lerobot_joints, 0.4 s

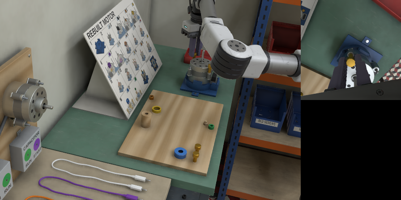R joints -31 96 77 107 80 101 152, 670 -182 114, 0 0 -100, -76 -64 0, 17. Torso joints 588. Camera 635 1193 737, 11 -84 -53, -98 -18 8
{"j1.pos": -31.0, "j2.pos": 95.7, "j3.pos": 76.6, "j4.pos": 107.5, "j5.pos": 80.3, "j6.pos": 101.1, "j7.pos": 151.8, "grip.pos": 15, "t1.pos": 588.1}

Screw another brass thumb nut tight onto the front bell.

{"j1.pos": -32.2, "j2.pos": 101.7, "j3.pos": 81.0, "j4.pos": 107.2, "j5.pos": 75.9, "j6.pos": 95.0, "j7.pos": 112.8, "grip.pos": 29, "t1.pos": 588.2}
